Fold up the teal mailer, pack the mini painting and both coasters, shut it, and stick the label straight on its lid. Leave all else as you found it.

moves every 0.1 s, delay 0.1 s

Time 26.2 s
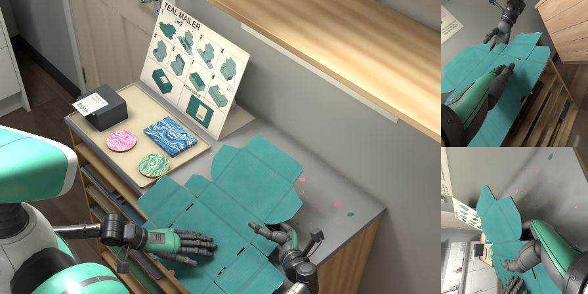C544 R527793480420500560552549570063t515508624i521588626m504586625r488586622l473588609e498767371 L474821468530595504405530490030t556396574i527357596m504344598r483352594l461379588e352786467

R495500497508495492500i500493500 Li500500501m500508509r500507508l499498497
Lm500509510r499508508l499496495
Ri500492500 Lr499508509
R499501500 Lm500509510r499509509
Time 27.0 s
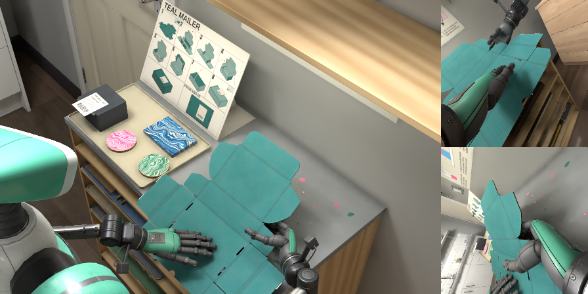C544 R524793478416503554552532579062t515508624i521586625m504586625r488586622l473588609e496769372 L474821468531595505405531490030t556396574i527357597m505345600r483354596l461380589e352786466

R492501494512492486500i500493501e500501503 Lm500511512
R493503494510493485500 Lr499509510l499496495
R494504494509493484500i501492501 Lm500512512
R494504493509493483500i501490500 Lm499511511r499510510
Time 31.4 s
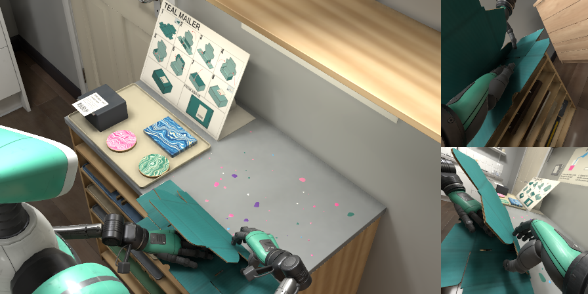C544 R514805463459588523476465591062t515508624i521585625m504586625r488586622l473588609e497769362 L474822468528596503404528490029t556396574i527357597m505346601r482355597l460380588e353787467

Ri500499501 Lm498507507r500501500
Lr500500499
Lm498507508r500501500
Lm497507508r500499498
Ri500499500
hold
Ri500499499 Lr500499497
Lr500499497
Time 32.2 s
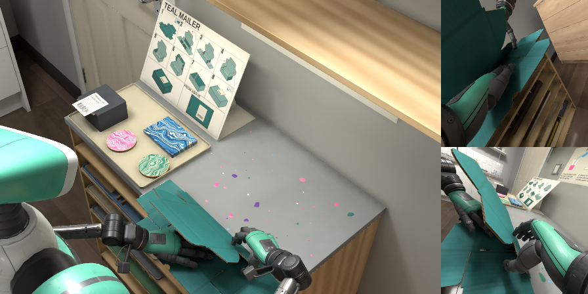C544 R514805463459588523476465591062t515508624i521585626m504586625r488586622l473588609e497768362 L474822468528596504405528490029t556396574i527357597m504347602r482356599l460379588e353787467

Lr500499497
Lr500499496
Lm498506507r500498495
Lr499496493
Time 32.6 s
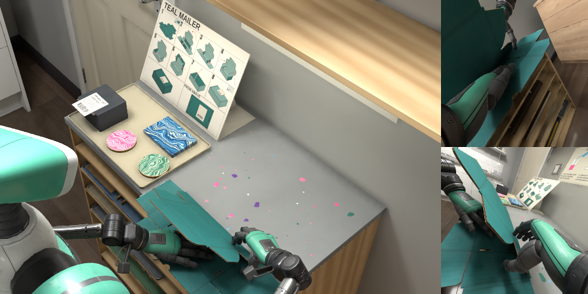C544 R514806463459588523476465591062t515508624i521586625m504586625r488586622l473588609e497768362 L474822468528596503404528490029t556396574i527357597m504346602r482355598l460379588e353787467

Lm498506506r500499500
hold
Ri501499501 Lr500503505
Lm498507507
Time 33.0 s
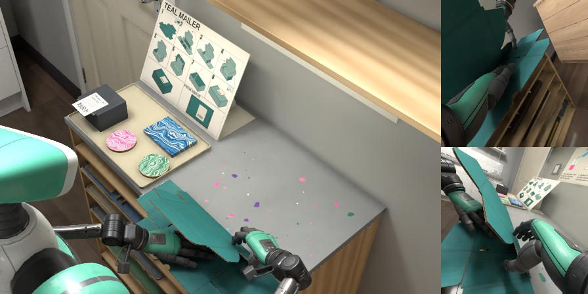C544 R514806463459588523476465591062t515508624i521585625m504586625r488586622l473588609e497768362 L474822468528596503404528490030t556396574i527357597m504346601r482354596l460379588e352787467

Lr500501501
Lm498508508
R499501500500500501500
R500499501502502507500
R500497502504504513500 Li499500500
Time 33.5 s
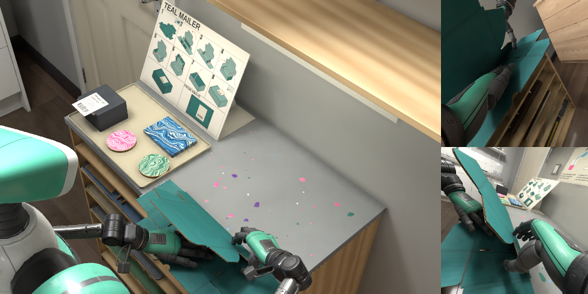C544 R514805463458588523477465591062t515508624i521585626m504586625r488586622l473588609e497769362 L474822468528596503404528490029t556396574i527357597m504346601r482355597l460379588e353787467

R501495502505505517500
R501495501505506518500i500499499
R501495501505506518500
R500496502504506518500
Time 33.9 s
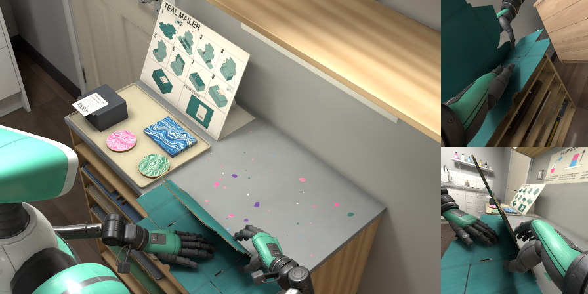C544 R513803464441574533494455589062t515508624i521585625m504586625r488586622l473588609e494771364 L474822468528596503404528490029t556396574i526356597m504346601r482355597l460379588e353787467

R501496503502506518500e497503504 Lm497508508
R502496504500506517500 Li501500500
R504495505496506517500 Lm498508509
R504496505494505517500
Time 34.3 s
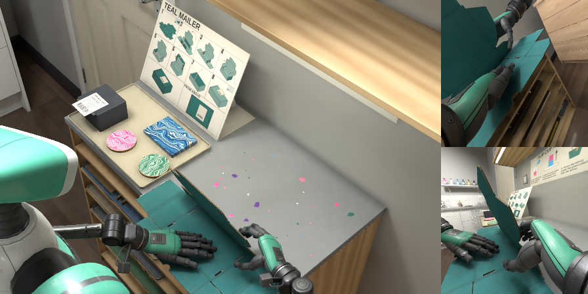C544 R513801465428557540513454588062t515508624i521585625m504586625r488586622l473588609e493773365 L474822468528596503404528490029t556396574i527356597m504347601r482355597l460379588e353786467

R505496506493505517500i501499501
R505497506493506517500
R505497506493506517500
R504497505493506517500
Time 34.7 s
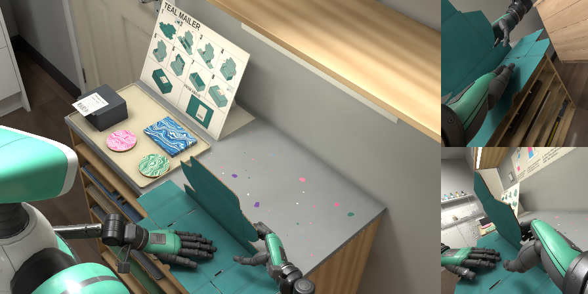C544 R515798468419542541530469590062t515508624i522585626m504586625r488586622l473588609e493773367 L474822468528596503404528490029t556396574i527356597m504346602r482355597l460379588e353786467

R505496505493506517500i499500500
R505496506493506517500
R505496506492506516500
R505497507491506516500 Lm498508508
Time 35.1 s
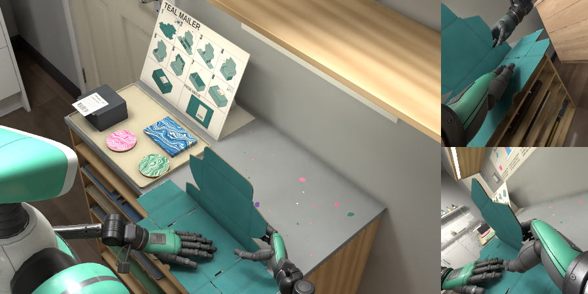C544 R517796470414526545543487589062t515508624i521585626m504586625r488586622l473588609e492773368 L474822468528596503404528490029t556396574i527356597m504346602r482355597l460379588e353786467

R506497506491506516500i500501500
R506496506492506516500
R506497506491506515500e504497495
R507498507490507515500e506495494
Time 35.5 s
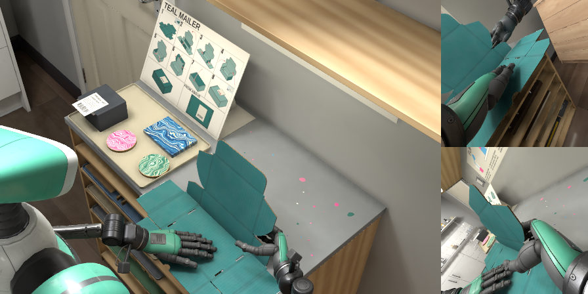C544 R519794473414512549551508586062t515508624i521586626m504586625r488586622l473588609e493773367 L474822468528596503404528490029t556396574i527356597m504346602r482355597l460379588e353786467

R508499507489507514500e506495494
R508499506488507514500e505495495
R507499506488507513500e505494496
R507499506489507512500e506493496
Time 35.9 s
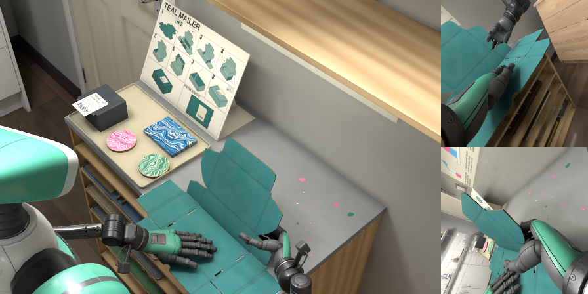C544 R522793475417504556554533577062t515508624i521586626m504586625r488586622l473588609e495771365 L474822468528596503404528490029t556396574i527356597m504346602r482355597l460379588e353787467

R505499504493505508500
Lm497508508
hold
hold
